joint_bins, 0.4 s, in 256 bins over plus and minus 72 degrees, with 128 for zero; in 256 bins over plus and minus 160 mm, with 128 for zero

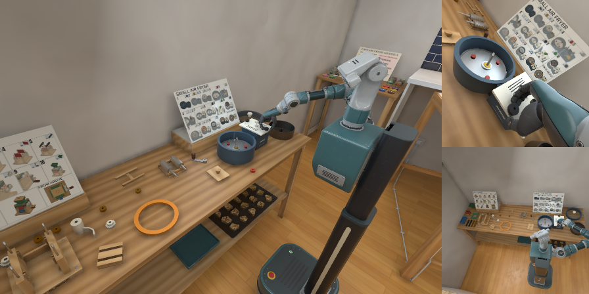R joints 115 66 -122 118 74 -44 33, 518 -198 148, 1 -1 -100, 90 43 0, 31, tips 14 24 124, 24 70 125, 7 70 125, -10 40 66, -22 39 60. Torso joints 679. Base. Camera -130 884 815, 57 -61 -55, -71 -71 5

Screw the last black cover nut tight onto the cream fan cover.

104 128 155 109 181 119 32 84 128 128 128 128 128 128 128 128 128 128 128 128 128 128 128 131 128 128 128
